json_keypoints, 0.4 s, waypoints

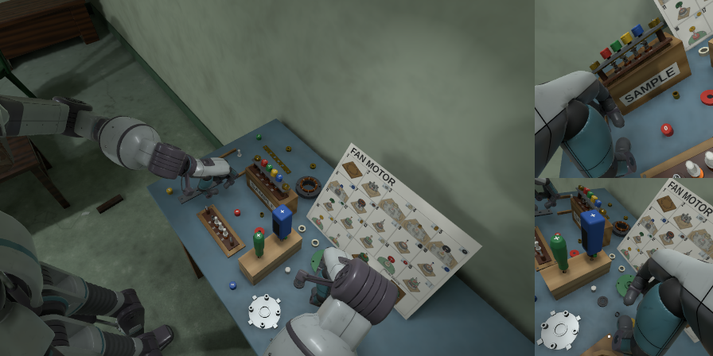R 534 -359 201, -30 7 -95, 77 61 -20, 8, tips 24 38 133, 26 78 136, 9 54 92. L 509 97 90, 5 1 -100, -100 -7 -5, 8, tips 24 -38 133, 26 -78 136, 9 -54 93. Base. Camera 286 -554 999, 32 53 -79, 84 -55 -2
{"right": {"points": [570.3, -368.2, 315.2, 523.7, -367.9, 203.8, 544.9, -351.1, 198.3], "thumb": [24.0, 38.2, 133.0], "index": [26.2, 78.5, 135.6], "middle": [8.9, 54.0, 92.2]}, "left": {"points": [502.9, 95.8, 209.9, 494.9, 96.2, 89.4, 522.8, 98.1, 90.8], "thumb": [24.4, -37.9, 133.4], "index": [26.4, -78.4, 135.9], "middle": [8.5, -54.2, 92.9]}, "base": [0.0, 0.0, 0.000]}

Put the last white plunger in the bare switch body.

{"right": {"points": [570.3, -368.2, 314.3, 523.5, -368.0, 203.0, 544.7, -351.1, 197.5], "thumb": [24.0, 37.6, 133.0], "index": [26.6, 78.4, 135.6], "middle": [8.9, 54.2, 91.7]}, "left": {"points": [607.7, 212.2, 195.8, 596.2, 211.4, 75.5, 624.2, 213.2, 76.1], "thumb": [24.5, -38.0, 133.4], "index": [26.1, -78.1, 135.8], "middle": [8.5, -54.3, 92.5]}, "base": [0.0, -0.1, 0.000]}
